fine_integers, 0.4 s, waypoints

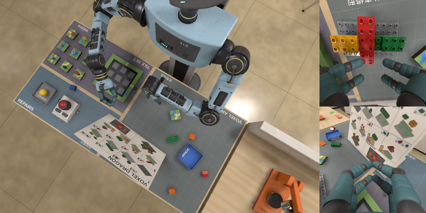R 453 -173 165, 55 59 -59, 73 -68 0, 0, tips 19 -7 130, 19 6 130, -19 6 130, -19 -7 130. L 286 -19 63, 0 0 -100, 15 99 0, 34, tips 19 25 110, 19 -25 110, -19 -25 109, -19 25 109. Base. Camera 457 138 1115, -12 -9 -99, -53 85 -1
45301,-17291,16535,-23109,-9995,-11753,0,1859,-668,13033,1857,645,13026,-1857,619,13019,-1857,-695,12997,28561,-1855,6321,2308,31324,64,3427,1863,2533,11002,1857,-2514,10950,-1857,-2510,10935,-1857,2516,10941,0,0,0

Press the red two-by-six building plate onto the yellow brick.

45204,-17219,16561,-23124,-10007,-11752,37,1859,-537,12947,1857,246,12925,-1857,267,12905,-1857,-345,12915,24073,68,5521,2428,31410,-1,3451,1863,2528,10992,1857,-2531,10937,-1857,-2550,10947,-1857,2553,10953,-52,5,1
